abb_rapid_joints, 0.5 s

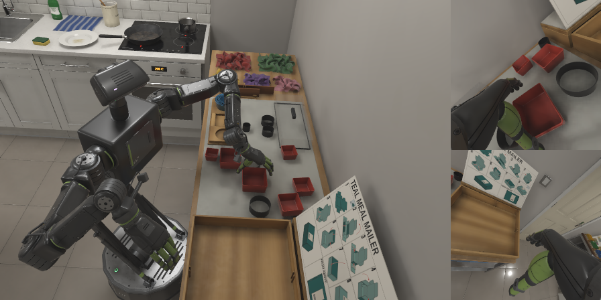R joints 92 72 -48 107 -98 101 -150, 434 -373 308, 0 0 -100, 100 0 0, 96, tips 15 -12 123, 21 106 124, 4 106 125, -13 107 122, -28 104 102. L joints 109 47 -116 114 59 -76 98, 510 223 82, 0 0 -100, -91 -40 0, 96, tips 15 25 117, 21 -118 116, 4 -118 119, -13 -119 114, -28 -111 98. Torso joints 411. Base. Camera 770 -729 1140, -28 67 -69, 90 43 5
T_ROB_R: MoveAbsJ [92.4,71.8,-48.4,106.6,-97.5,100.8,-149.6], vmax, fine, tool0;
T_ROB_R: g_MoveTo 96.0;
T_ROB_R: Set_thumb [14.9,-12.0,123.1];
T_ROB_R: Set_index [21.1,105.6,124.2];
T_ROB_R: Set_middle [3.9,106.3,125.3];
T_ROB_R: Set_ring [-12.6,106.7,121.6];
T_ROB_R: Set_little [-28.2,104.3,102.2];
T_ROB_L: MoveAbsJ [108.7,46.8,-115.7,113.8,58.5,-75.5,97.5], vmax, fine, tool0;
T_ROB_L: g_MoveTo 96.0;
T_ROB_L: Set_thumb [15.3,24.7,116.6];
T_ROB_L: Set_index [20.7,-118.4,116.4];
T_ROB_L: Set_middle [4.2,-117.8,119.0];
T_ROB_L: Set_ring [-12.7,-118.8,114.0];
T_ROB_L: Set_little [-27.6,-110.6,97.8];
Set_torso [410.5];
Set_base [0.0,0.0,0.0];

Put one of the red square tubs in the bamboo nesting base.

T_ROB_L: MoveAbsJ [105.3,46.4,-116.6,113.5,54.4,-73.9,99.5], vmax, fine, tool0;
T_ROB_L: Set_thumb [15.3,18.1,119.9];
T_ROB_L: Set_index [20.7,-109.7,122.4];
T_ROB_L: Set_middle [4.3,-107.4,124.8];
T_ROB_L: Set_ring [-12.6,-110.2,119.8];
T_ROB_L: Set_little [-27.7,-96.1,106.0];
Set_base [-0.2,0.2,0.0];
